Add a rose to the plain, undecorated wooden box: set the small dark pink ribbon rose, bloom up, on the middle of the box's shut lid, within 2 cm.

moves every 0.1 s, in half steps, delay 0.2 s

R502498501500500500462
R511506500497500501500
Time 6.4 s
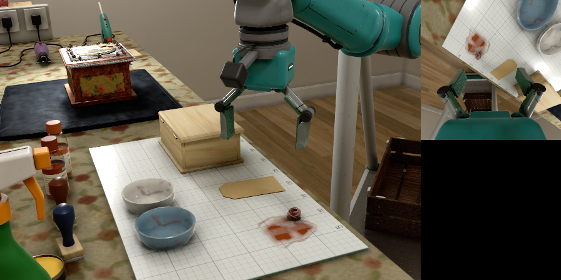C522 R516562419500600500410500543096

R523518497494500504500
R537536496489500504500
R544548495487500505500
R538554497486500507500
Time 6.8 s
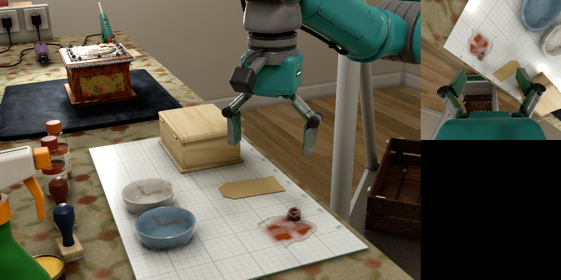C522 R519565418498600497410500543094

R529554498486500507500
R519546497489500504500
R510536498492500503500
R504520502495500502500
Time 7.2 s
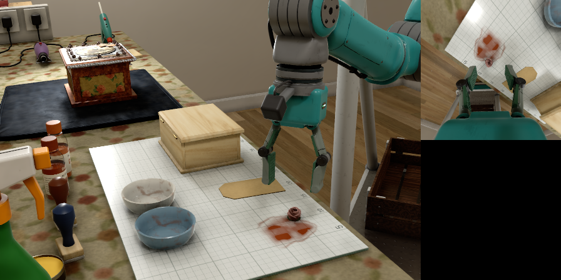C522 R527578417494599487410500543058

hold
hold
hold
hold
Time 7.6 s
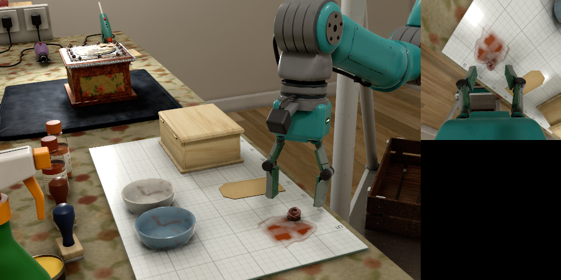C522 R527582417493599485410500543058

hold
R502496501
hold
R501494503
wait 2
R502500501
R500512500
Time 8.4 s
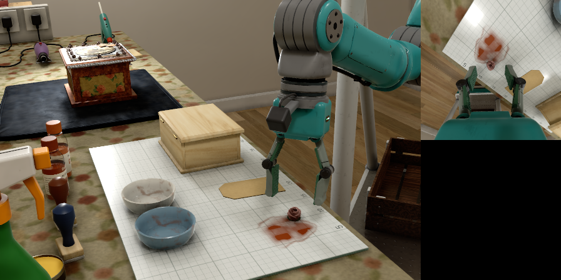C522 R527581417493599485410500543058

R501524498
R500524500
R502516501
R502506501
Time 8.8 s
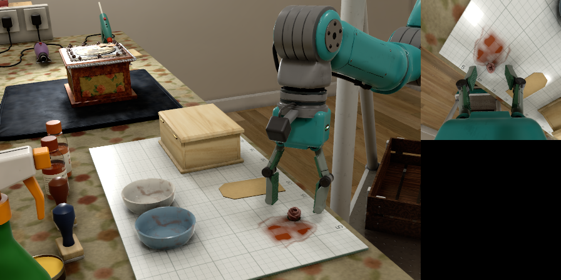C522 R527585417493599485410500543058

R502500501
hold
R499498502499500502460
R499498502499500502460
R502498501500500500460
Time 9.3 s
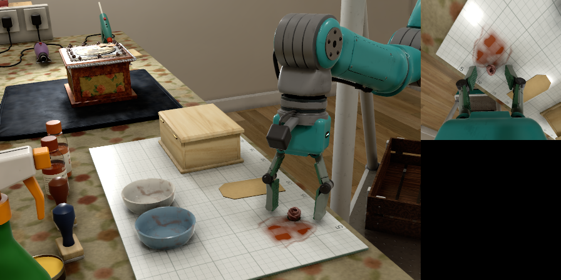C522 R527587417493599485410500543058

R502496501500500500460
R501496503498500499460
hold
hold
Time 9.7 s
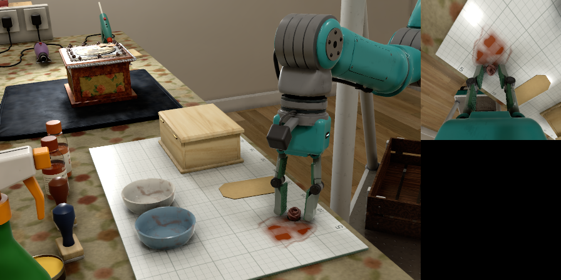C522 R527587417492598485410500543021

hold
hold
hold
hold
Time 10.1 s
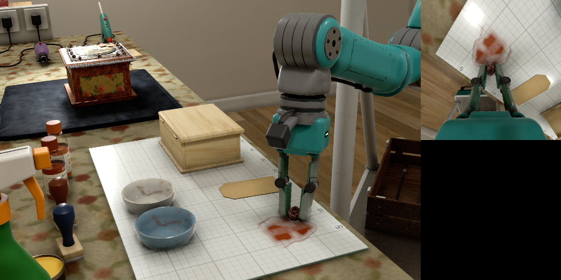C522 R527587417493598484410500543017

hold
R500478504500502500500
R496454509500504500500
R487438525500506500500
